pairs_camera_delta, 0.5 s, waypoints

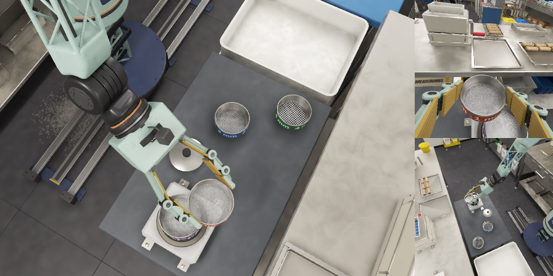R 3 135 773, 60 69 41, -65 72 -26, 100. Camera 983, 0 -35 -94

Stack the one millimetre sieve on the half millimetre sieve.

position x=-70 y=+23 z=-2 rotation rx=-0.2 ry=+1.7 rz=+4.2 grip=-11
